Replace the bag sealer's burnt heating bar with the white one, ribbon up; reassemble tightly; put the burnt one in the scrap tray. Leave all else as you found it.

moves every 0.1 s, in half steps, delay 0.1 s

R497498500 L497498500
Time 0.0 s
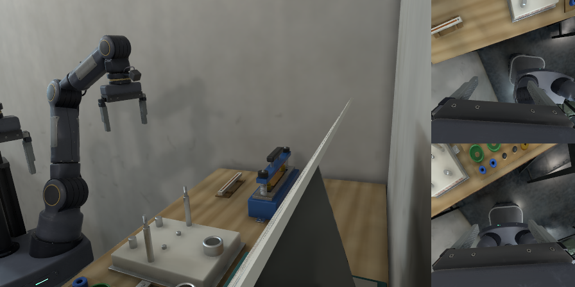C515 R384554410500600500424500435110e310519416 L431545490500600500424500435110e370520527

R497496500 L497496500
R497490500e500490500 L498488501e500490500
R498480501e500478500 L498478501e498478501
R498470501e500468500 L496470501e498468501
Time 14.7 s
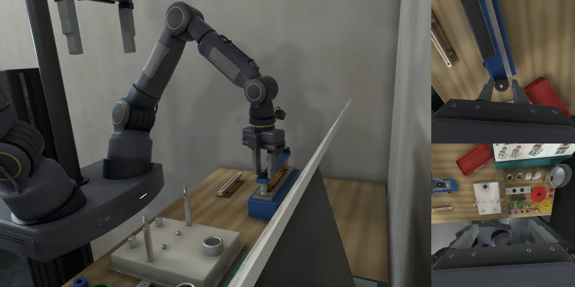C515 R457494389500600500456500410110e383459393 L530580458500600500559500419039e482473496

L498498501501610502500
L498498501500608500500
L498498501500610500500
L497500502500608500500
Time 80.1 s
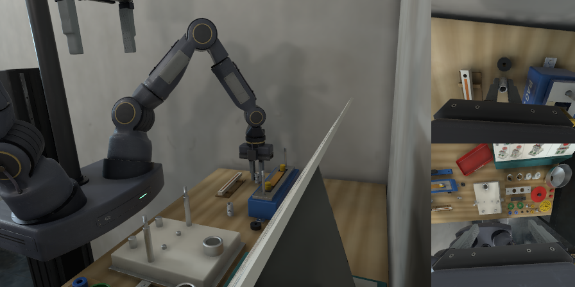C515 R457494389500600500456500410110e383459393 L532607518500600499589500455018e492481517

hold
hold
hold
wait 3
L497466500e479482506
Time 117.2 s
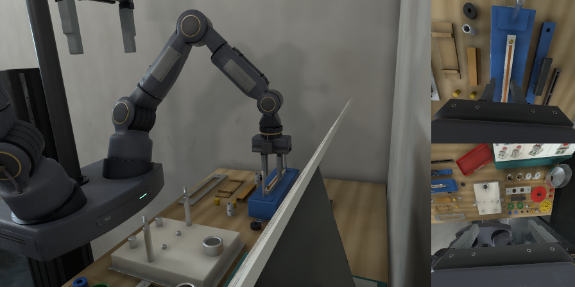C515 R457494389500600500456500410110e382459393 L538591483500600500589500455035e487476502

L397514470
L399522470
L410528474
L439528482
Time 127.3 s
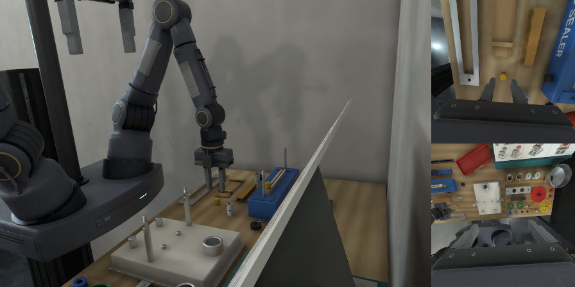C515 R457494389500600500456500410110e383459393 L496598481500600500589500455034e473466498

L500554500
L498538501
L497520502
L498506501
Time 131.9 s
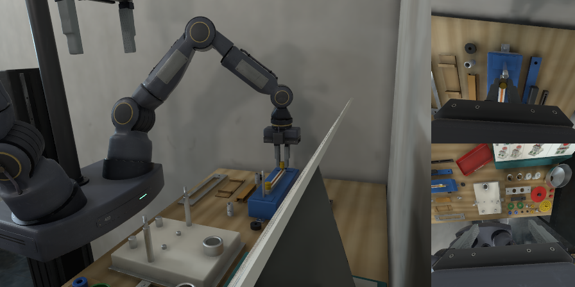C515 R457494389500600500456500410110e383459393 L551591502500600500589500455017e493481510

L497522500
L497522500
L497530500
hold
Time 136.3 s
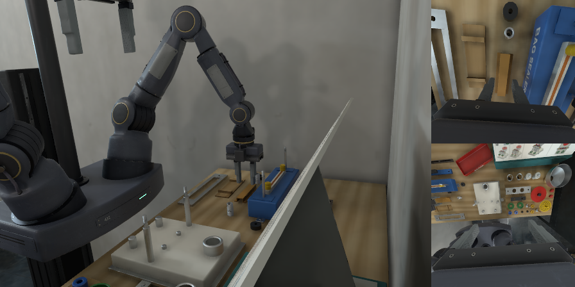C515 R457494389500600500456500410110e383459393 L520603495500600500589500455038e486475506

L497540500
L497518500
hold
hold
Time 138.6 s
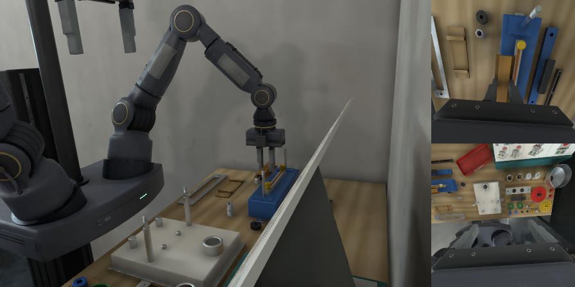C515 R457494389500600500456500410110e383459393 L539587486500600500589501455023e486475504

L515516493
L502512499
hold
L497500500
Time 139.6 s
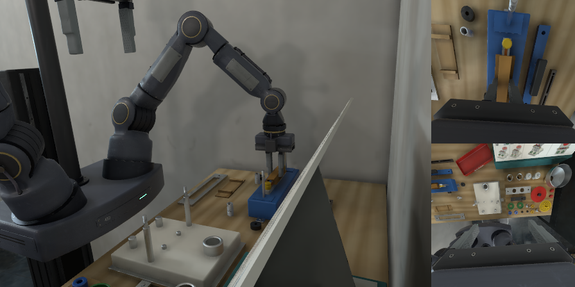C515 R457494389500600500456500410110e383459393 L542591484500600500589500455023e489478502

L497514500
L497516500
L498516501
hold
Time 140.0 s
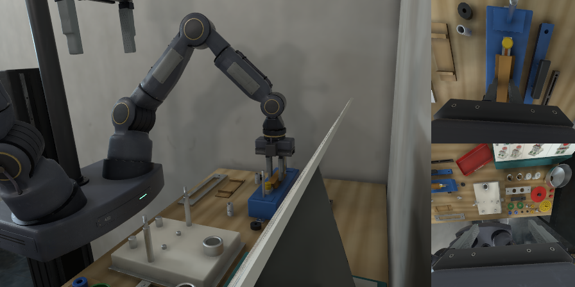C515 R457494389500600500456500410110e383459393 L542595484500600500589500455023e491480501

hold
hold
hold
L497500500500500500515
hold
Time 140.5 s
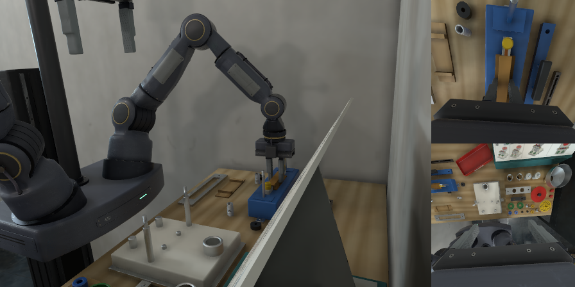C515 R457494389500600500456500410110e383459393 L542595484500600500589500455023e491480501

hold
hold
L498496501
L498484501
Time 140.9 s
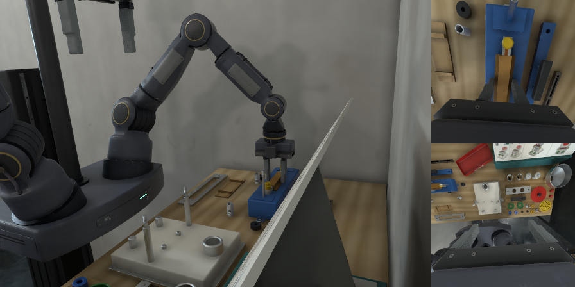C515 R457494389500600500456500410110e383459393 L542595484500600500589500455038e491480501

L494472502500500500532
L470470511
L442478520
L421488529
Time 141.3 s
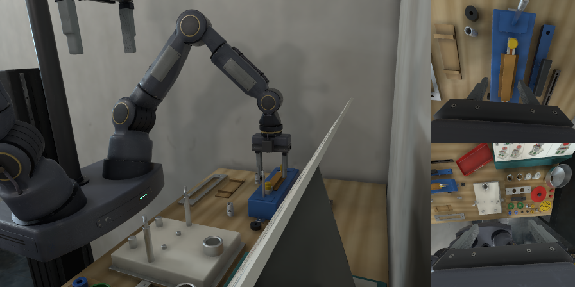C515 R457494389500600500456500410110e383459393 L538590486500600500589500455070e488477503

L411498535
L407504534
L405508535
L405508535
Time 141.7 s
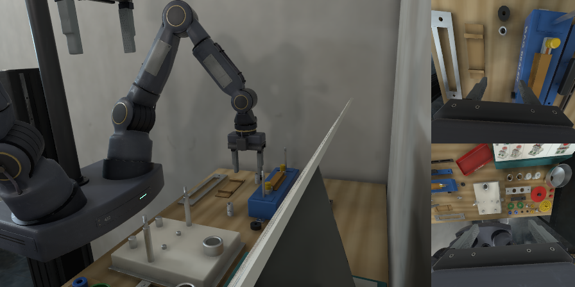C515 R457494389500600500456500410110e383459393 L519590493500600500589500455070e478469509

L406510536
L408512535
L408514535
L409518534
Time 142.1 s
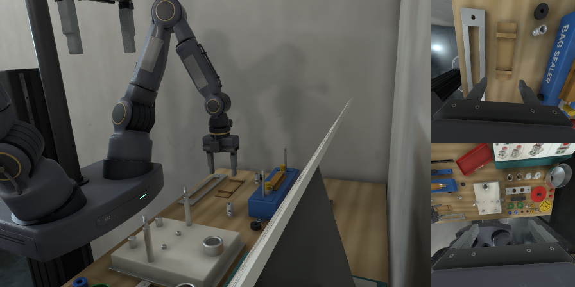C515 R457494389500600500456500410110e383459393 L499593501500600500589500455070e469464514

L412522531
L435522524
L457520516
L479512509
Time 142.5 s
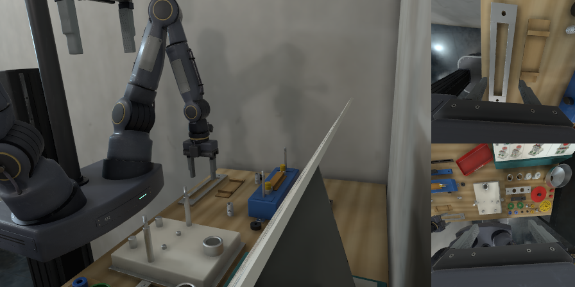C515 R457494389500600500456500410110e383459393 L484598506500600500589500455070e466463515

hold
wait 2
L497500500
hold
hold
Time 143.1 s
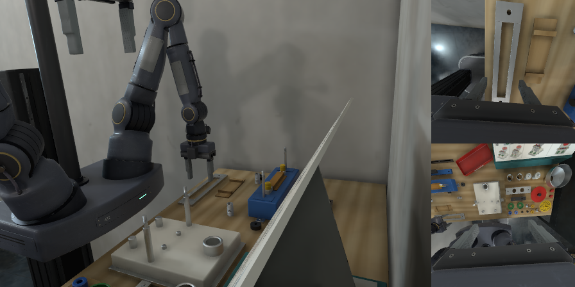C515 R457494389500600500456500410110e383459393 L482599507500600500589500455070e468464514

L498498501
L498502501
L498526501
L497550500
L499552498
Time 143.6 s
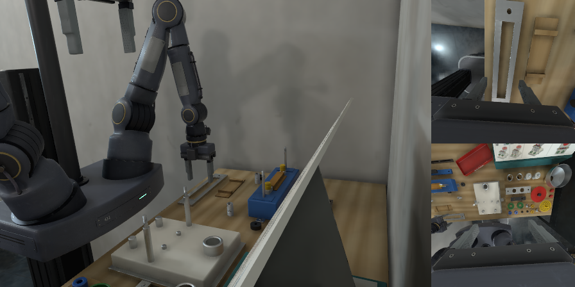C515 R457494389500600500456500410110e383459393 L482601507500600500589500455070e471465512

L500540500
L498522501
hold
hold
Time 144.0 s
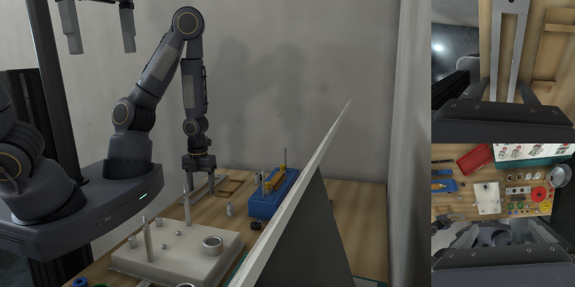C515 R457494389500600500456500410110e383459393 L482610507500600500589500455070e484473506

hold
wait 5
L500498500500500500478
hold
L498500501
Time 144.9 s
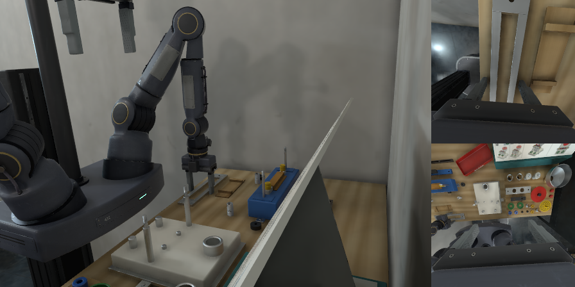C515 R457494389500600500456500410110e383459393 L482610507500600500589500455070e484473506

L498500501
hold
hold
L498490501
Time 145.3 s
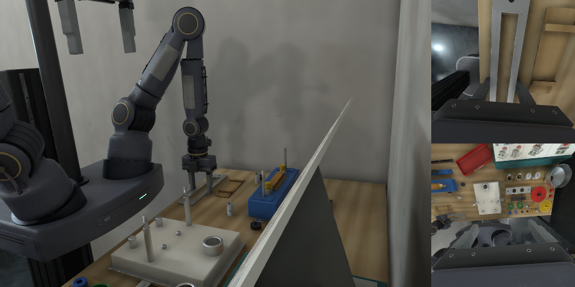C515 R457494389500600500456500410110e383459393 L482610507500600500589500455056e484473506

L498476501
L511460494499500498490
L533444484e431458535
L554436472e433464535
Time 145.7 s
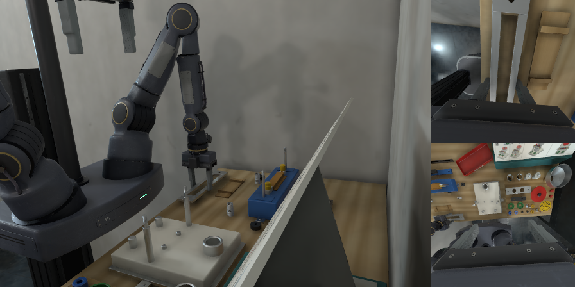C515 R457494389500600500456500410110e383459393 L483606507500600499589500455056e478469510

L568436464e453478527
L577440462e471488515
L580444462e488496504
L578446461e499500496
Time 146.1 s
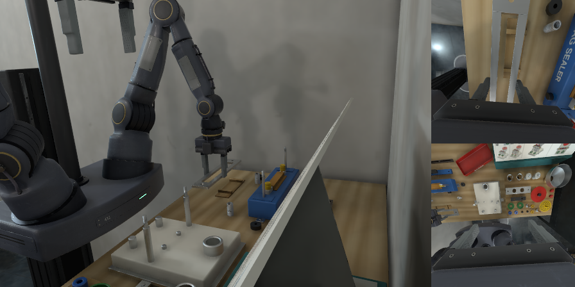C515 R457494389500600500456500410110e383459393 L497592499500600499589500455055e467463516

L582446458e508504488
L580448459e516508482
L581452461502500499500e523510477
L583454460
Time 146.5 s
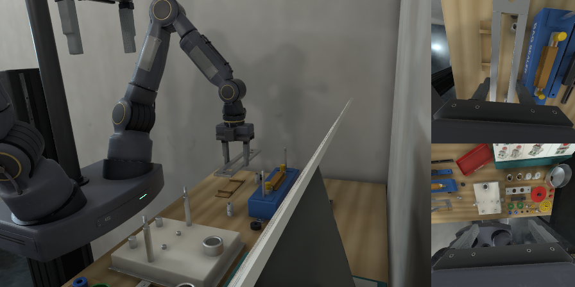C515 R457494389500600500456500410110e383459393 L517580489500600500589500455055e470465512

L584456458
L581466461
L568482466
L547498478
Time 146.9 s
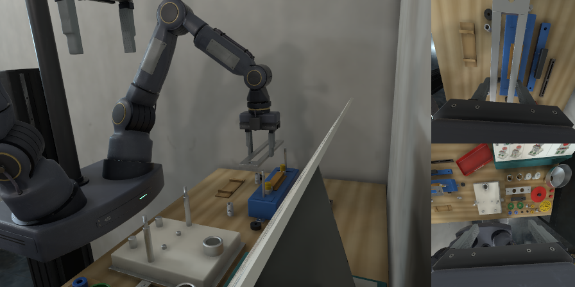C515 R457494389500600500456500410110e383459393 L535572480500600500589500455055e477469505

L520508489
L503510500
L497504502
hold
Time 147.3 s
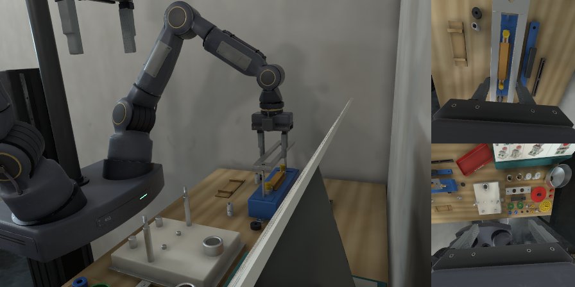C515 R457494389500600500456500410110e383459393 L540574478500600500589500455055e480471503

hold
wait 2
L498502501
L498508501
L498512501
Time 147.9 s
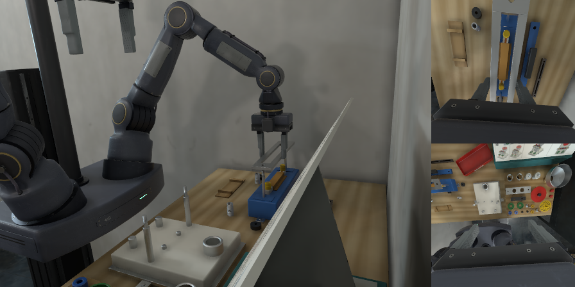C515 R457494389500600500456500410110e383459393 L540574478500600500589500455055e480471503

L498512501
L498508501
hold
hold
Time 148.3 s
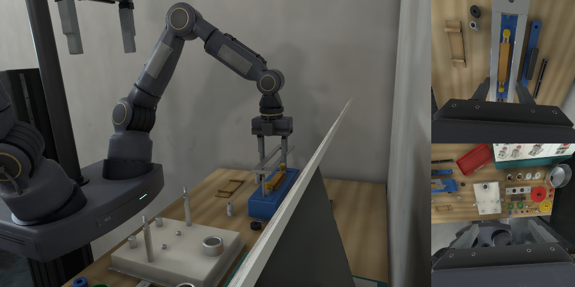C515 R457494389500600500456500410110e383459393 L540577478500600500589500455055e481472503

hold
L497506500
L497516500
L497518500
L497514500
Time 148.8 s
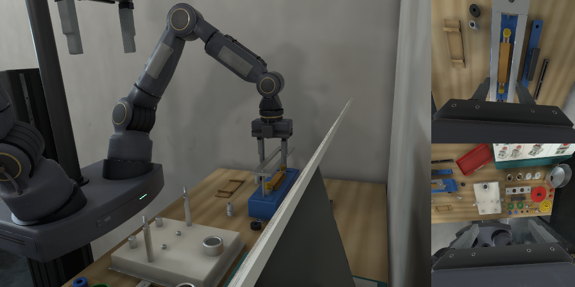C515 R457494389500600500456500410110e383459393 L540579478500600500589500455055e482472502

L497508500
hold
hold
hold
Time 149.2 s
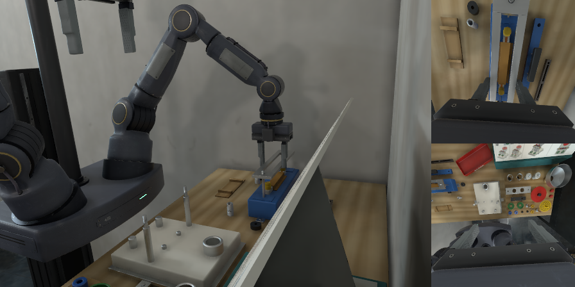C515 R457494389500600500456500410110e383459393 L540581478500600499590500455055e483473502

L497498500
L496496498
L499496498
L500496497
L502496499
L501496502
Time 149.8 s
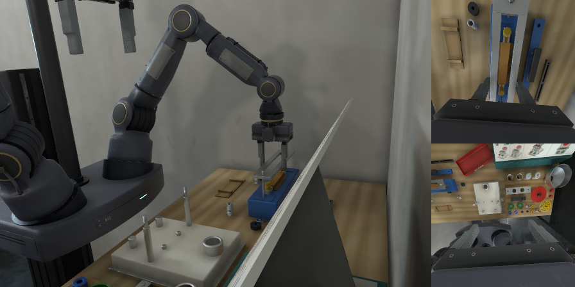C515 R457494389500600500456500410110e383459393 L540581478500600500589500455055e483473502

L500496503
L498496504
hold
L494498502
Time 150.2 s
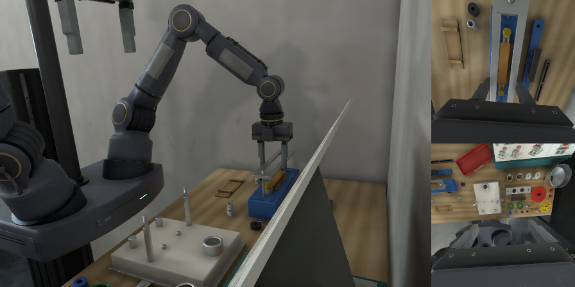C515 R457494389500600500456500410110e383459393 L540581479500600500589500455055e483473502

L494498499
L495498497
L498498497
L498498497
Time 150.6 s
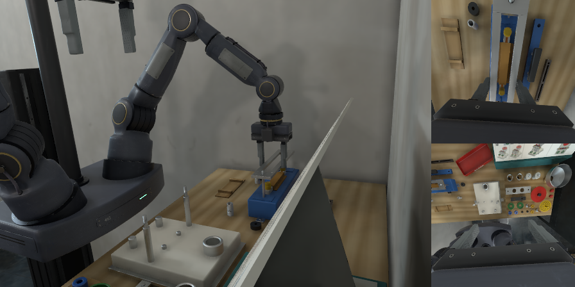C515 R457494389500600500456500410110e383459393 L539581478500600500589500455055e483473502

L499498498
L500500500
hold
L498500501
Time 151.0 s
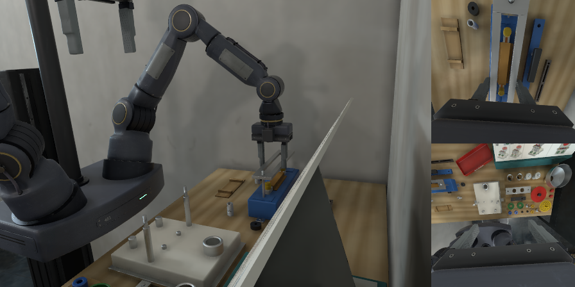C515 R457494389500600500456500410110e383459393 L540581478500600500589500455055e483473502

hold
hold
hold
L498520501
L498544501
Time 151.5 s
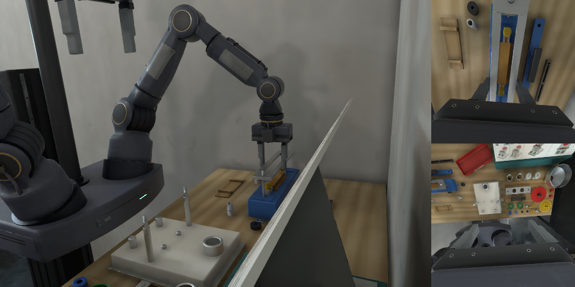C515 R457494389500600500456500410110e383459393 L540582478500600500589500455055e483473502

L497554500
L498550501
L498538501
L498522501
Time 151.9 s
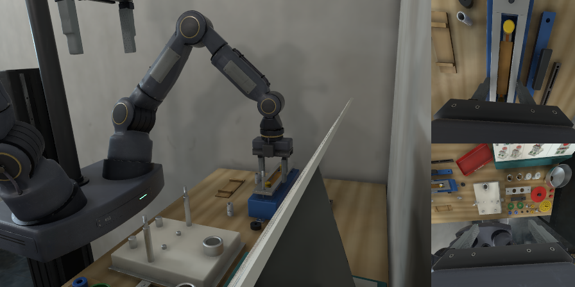C515 R457494389500600500456500410110e383459393 L540594478500600500589500455055e488478499

L497508500
L497502500
hold
hold
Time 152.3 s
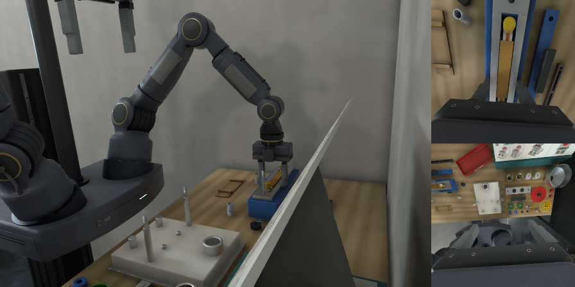C515 R457494389500600500456500410110e383459393 L540596478500600501589500455055e490479497

L498500501498500501515
hold
hold
hold
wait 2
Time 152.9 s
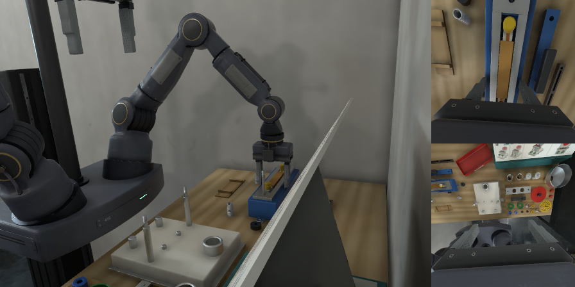C515 R457494389500600500456500410110e383459393 L540596478500600501589500455070e490480498

L497492500
L497480500
L498476501
L498484501
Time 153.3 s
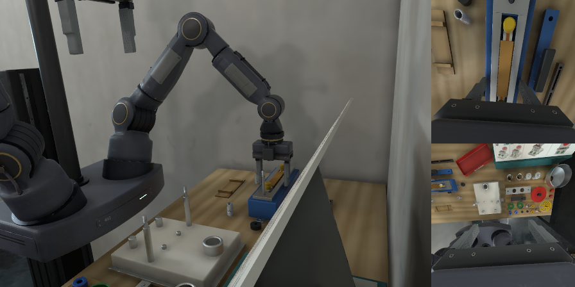C515 R457494389500600500456500410110e383459393 L539594478500600500589500455070e489479498

L497486515499500498465
L491480540
L484478566500500500500
L482486583
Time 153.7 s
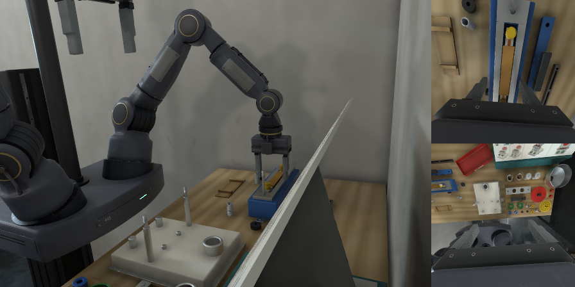C515 R457494389500600500456500410110e383459393 L539590484501600500589499455063e485475504

L481496592
L479504596
L479510596
L481518589
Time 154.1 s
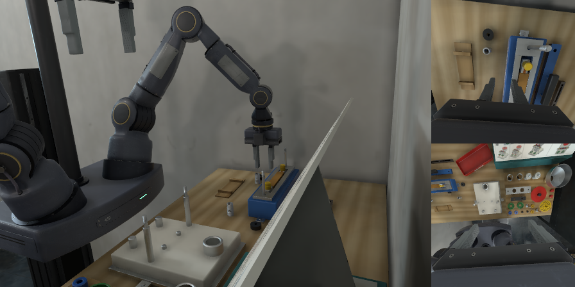C515 R457494389500600500456500410110e383459393 L535589501500600500589500455035e483473512

L485526571
L489530544
L493524521
L496510508
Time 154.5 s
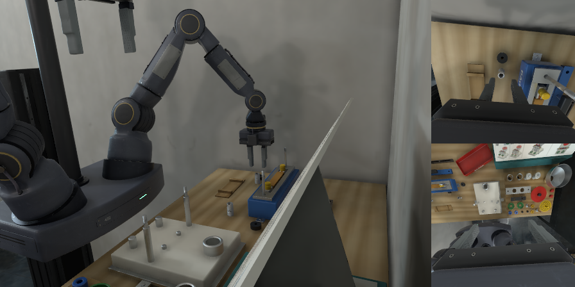C515 R457494389500600500456500410110e383459393 L532596517500600500589500455035e485475519

hold
hold
hold
hold
L498526501
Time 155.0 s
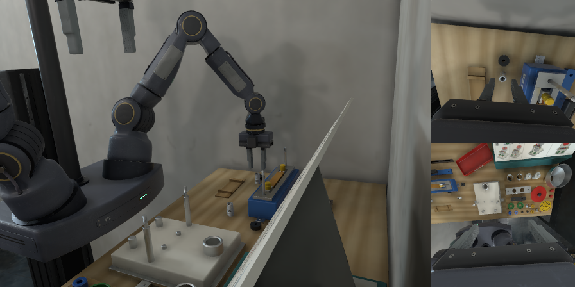C515 R457494389500600500456500410110e383459393 L532596518500600500589500455035e485475519

L498552501
L498554501
L497540500
L497520500
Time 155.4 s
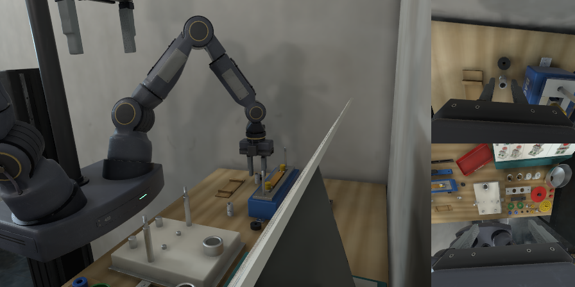C515 R457494389500600500456500410110e383459393 L532605518500600500589500455035e490480518

hold
hold
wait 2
L497498500500500500480
hold
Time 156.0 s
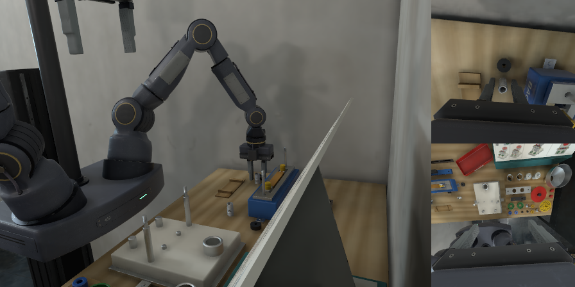C515 R457494389500600500456500410110e383459393 L532607518500600500589500455035e492481518

hold
hold
hold
hold
L500492500500500500496
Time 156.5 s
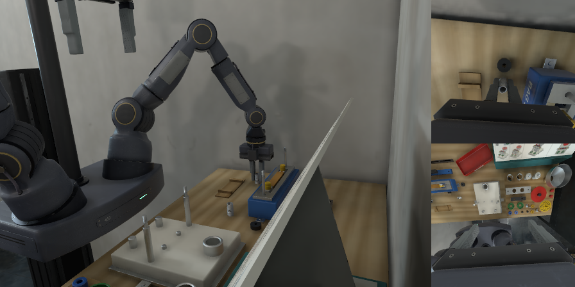C515 R457494389500600500456500410110e383459393 L532607518500600500589500455019e492481518

L500478500
L502454499
L506430498
L515418496e459466510
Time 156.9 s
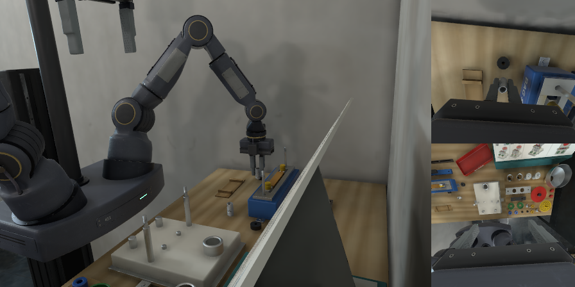C515 R457494389500600500456500410110e383459393 L533601518500600500589500455018e489478518

L527412492
L538414490
L547420485
L554426485
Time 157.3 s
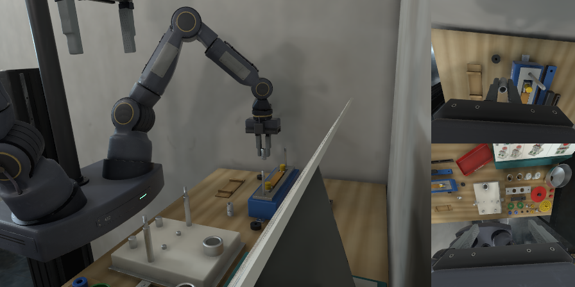C515 R457494389500600500456500410110e383459393 L541580515500600500589500455018e481472519

L562432481
L560446483
L552472485
L535492490
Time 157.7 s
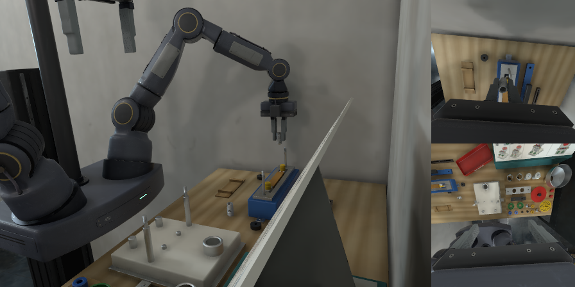C515 R457494389500600500456500410110e383459393 L553569512500600500589500455018e483473517

L515508496
L502510499
hold
hold
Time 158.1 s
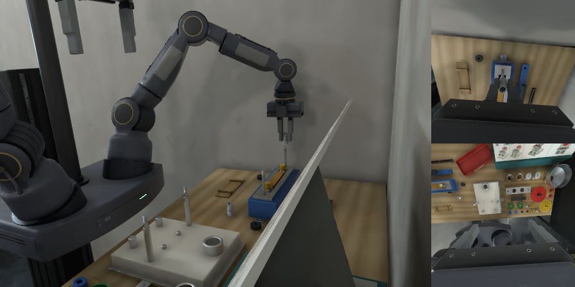C515 R457494389500600500456500410110e383459393 L556571511500600500589500455018e487476515

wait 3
L497504500
L497508500
L497510500
L498510501
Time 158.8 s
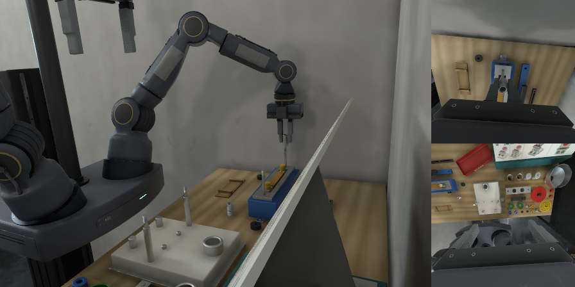C515 R457494389500600500456500410110e383459393 L556572511500600500589500455018e487476515

L498508501
L497508500
hold
hold
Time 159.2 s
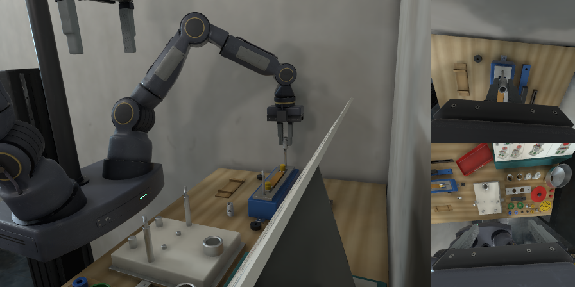C515 R457494389500600500456500410110e383459393 L556575511500600500589500455018e488477515

hold
hold
L498526501
L497554500
L497564500
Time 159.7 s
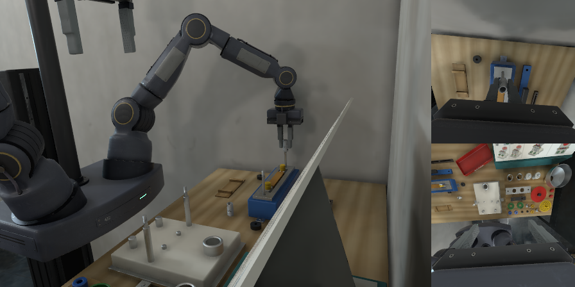C515 R457494389500600500456500410110e383459393 L556579511500600500589500455018e489478515

L497558500
L497544500
L497526500
L498510501
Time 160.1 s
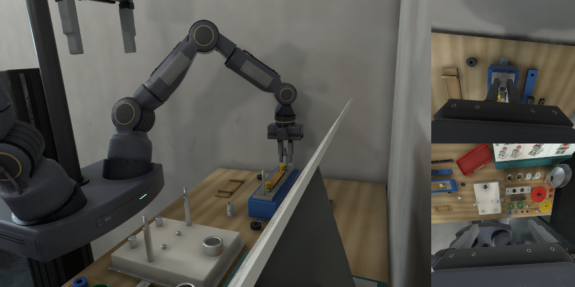C515 R457494389500600500456500410110e383459393 L556591511500600500589500455018e494483514

hold
hold
hold
L497500500500500500517
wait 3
